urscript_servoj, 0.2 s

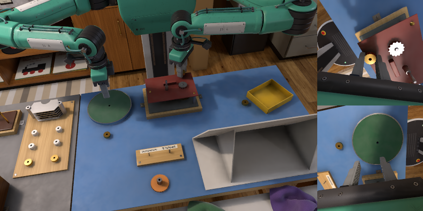R joints 94 55 -88 123 95 -94 -24, 476 -234 136, -1 -1 -100, -100 -3 1, 44. L joints 91 28 -90 127 91 -90 153, 399 54 103, 0 1 -100, 81 -58 0, 24. Torso joints 585. Base. Camera 1145 -76 784, -65 2 -76, 11 99 -7
servoj([1.6477, 0.9601, -1.5418, 2.1385, 1.6588, -1.6342, -0.4161]) # right
rq_move(154) # right
servoj([1.5902, 0.4939, -1.5664, 2.2177, 1.5902, -1.5785, 2.6712]) # left
rq_move(200) # left
set_torso([0.585])
set_base([0.000, 0.000, 0.0000])

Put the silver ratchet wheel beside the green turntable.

servoj([1.5920, 0.4919, -1.5644, 2.2157, 1.5943, -1.5803, 2.6712]) # left
rq_move(255) # left
set_base([0.000, 0.000, 0.0001])
